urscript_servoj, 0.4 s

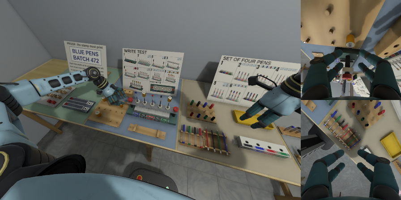R joints 141 68 -124 119 112 -94 87, 391 -278 258, 0 0 -100, 76 -65 0, 30, tips 19 -23 131, 19 23 131, -19 24 131, -19 -23 131. L joints 85 74 -100 94 -63 61 19, 478 307 74, 10 -49 -86, 98 17 1, 37, tips 19 27 131, 19 -27 131, -19 -27 131, -19 27 131. Torso joints 653. Base. Head 15 50. Camera 127 20 567, 62 17 -77, 26 -97 0
servoj([2.4648, 1.1794, -2.1658, 2.0809, 1.9583, -1.6379, 1.5215]) # right
rq_move(187) # right
set_thumb([0.019, -0.023, 0.131]) # right
set_index([0.019, 0.023, 0.131]) # right
set_middle([-0.019, 0.024, 0.131]) # right
set_ring([-0.019, -0.023, 0.131]) # right
servoj([1.4862, 1.2971, -1.7530, 1.6473, -1.1059, 1.0720, 0.3354]) # left
rq_move(170) # left
set_thumb([0.019, 0.027, 0.131]) # left
set_index([0.019, -0.027, 0.131]) # left
set_middle([-0.019, -0.027, 0.131]) # left
set_ring([-0.019, 0.027, 0.131]) # left
set_torso([0.653])
set_base([0.000, 0.000, 0.0000])
set_head([0.2630, 0.8711])

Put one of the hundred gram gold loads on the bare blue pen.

rq_move(186) # right
set_thumb([0.019, -0.023, 0.132]) # right
set_index([0.019, 0.024, 0.131]) # right
set_middle([-0.019, 0.023, 0.131]) # right
servoj([1.4272, 1.2671, -1.7682, 1.6073, -1.0945, 1.0199, 0.2936]) # left
set_index([0.019, -0.026, 0.131]) # left
set_base([0.000, 0.000, 0.0001])
set_head([0.2627, 0.8698])
